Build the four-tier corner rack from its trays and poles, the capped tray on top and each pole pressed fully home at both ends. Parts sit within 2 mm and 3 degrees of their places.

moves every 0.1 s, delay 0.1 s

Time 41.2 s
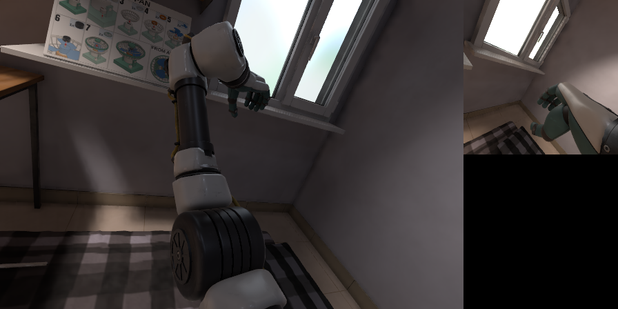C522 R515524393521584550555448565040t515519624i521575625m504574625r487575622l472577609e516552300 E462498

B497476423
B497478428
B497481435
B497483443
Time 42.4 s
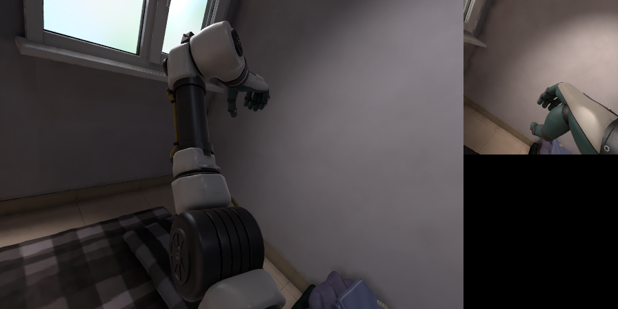C522 R514524393521584550555448565040t515519624i521575625m504574625r487575622l472577609e511552298 E462498

hold
E501501
E507516
R499498498 E520544
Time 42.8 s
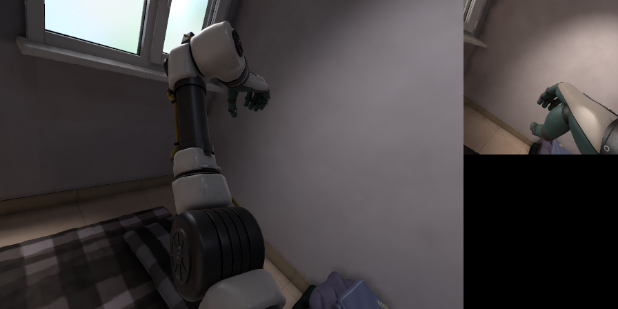C522 R515524393521584550555448565040t515519624i521575625m504574625r487575622l472577609e511552299 E462498

E535578
E548606
R500498498 E553618
E551612
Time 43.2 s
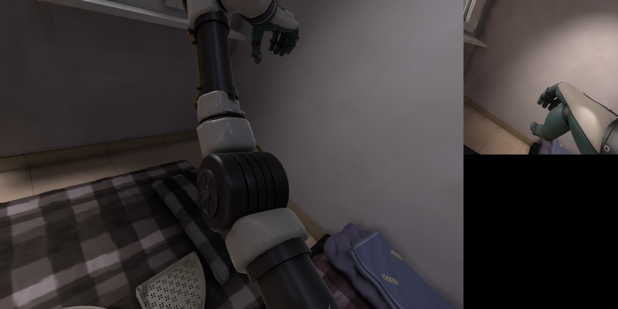C542 R535516391528584546563448557040t515519624i521575625m504574625r487575622l472577609e519544298 E471517

E540588
E524554
hold
hold
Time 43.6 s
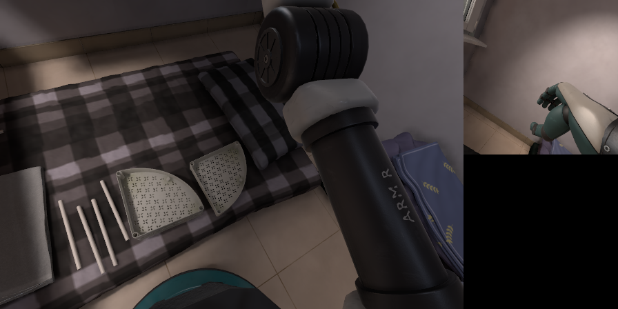C564 R558509389534584542571448547040t515519624i521575625m504574625r487575622l472577609e528536300 E480537

hold
hold
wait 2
R496507501499497500500
R491519504497493499500
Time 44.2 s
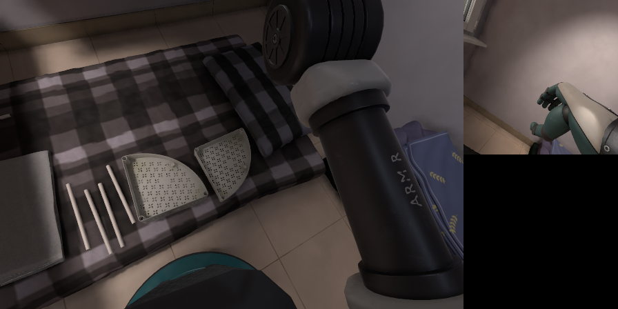C565 R559509389534584542571448547040t515519624i521575625m504574625r487575622l472577609e529537300 E480538

R487533506496489499500
R484540506495486499500
R483547505494484498500
R484549503494483498500
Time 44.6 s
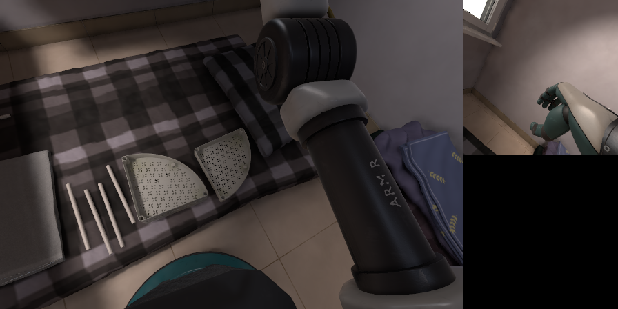C565 R554524392528587541562451561040t515519624i521575625m504574625r487575622l472577609e528551299 E480538

R485553501494482497500
R487553498494482497500
R488554495494482497500
R490553492495483496500
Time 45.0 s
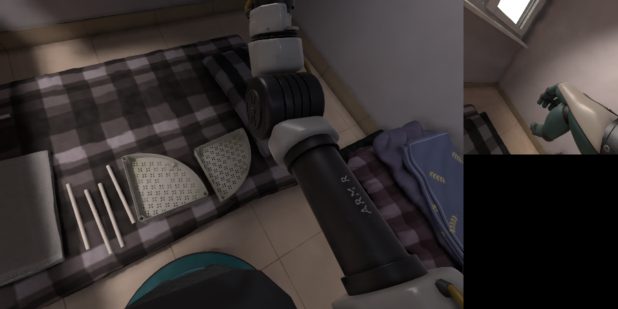C565 R548546393522589540541455579040t515519624i521575625m504574625r487575622l472577609e531570295 E480538

R492553490495483496500
R493553488495482495500
R494552485495482495500
R495552482495482495500
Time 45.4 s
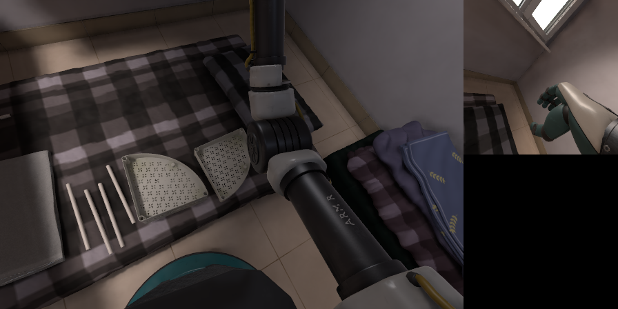C565 R544569389518591538517459590040t515519624i521575625m504574625r487575622l472577609e536588286 E480538

R496552479495482495500
R497551478495482494500
R498549476495482494500
R499549474495482494500
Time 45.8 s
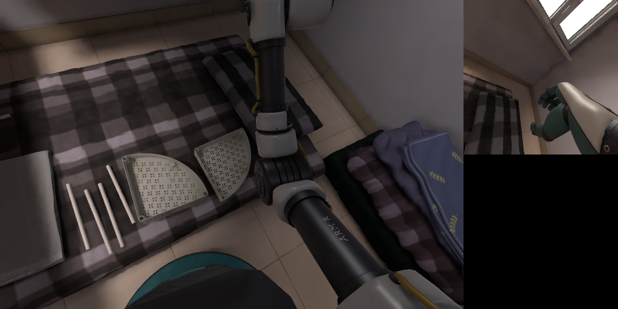C565 R542592381516592536490465593040t515519624i521575625m504574625r487575622l472577609e545602275 E480538

R499548473495482494500
R499547472495482495500
R499546470495482495500
R499546468494482495500
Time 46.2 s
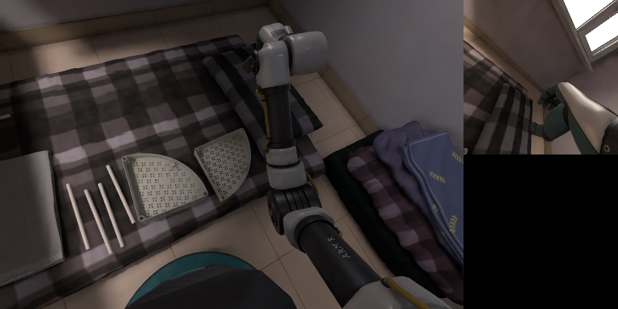C565 R542612369514593533463474589040t515519624i521575625m504574625r487575622l472577609e554612261 E480538

R500546468494482496500
R500545467494483497500
R500544466494483498500
R500543465494483498500
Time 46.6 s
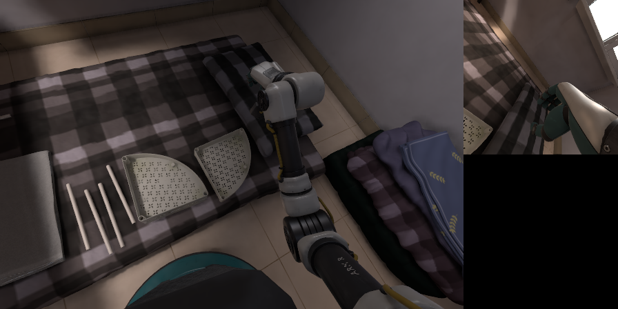C565 R541632356512595529441483579040t515519624i521575625m504574625r487575622l472577609e564616249 E480538

R500542465495483499500
R500542464495484501500
R501542463495485502500
R501542463495486503500
